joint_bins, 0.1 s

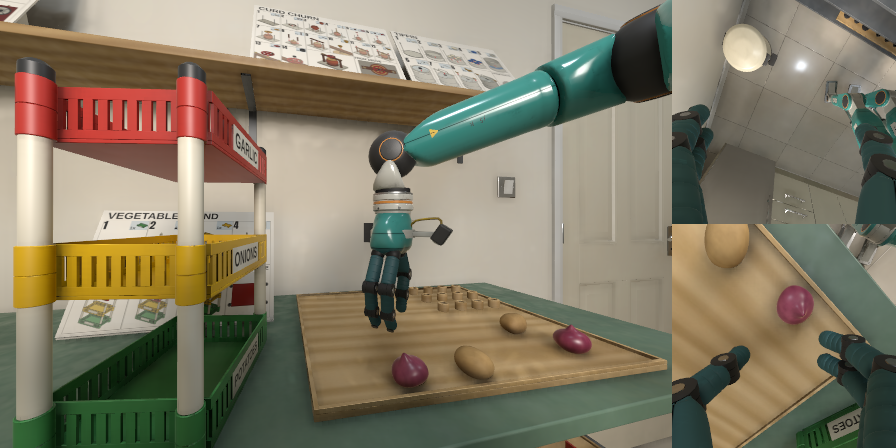R joints 109 87 -103 107 -76 73 106, 441 -350 960, 0 0 -100, -37 93 0, 62, tips 0 -40 146, 12 39 146, -12 38 146. L joints 99 134 -74 115 -66 101 -84, 233 523 1116, 0 0 -100, 0 -100 0, 126, tips 0 75 145, 12 -74 147, -12 -74 147. Torso joints 467. Base. Head -36 0. Camera 179 -52 1090, 81 -59 0, -59 -81 0

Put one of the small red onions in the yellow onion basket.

128 128 128 127 128 128 127 125 128 128 128 128 128 128 128 128 128 128 127 128 128 128 128 129 255 128 128 128 128 128 128 128 128 128 128 120 133 126 128 128
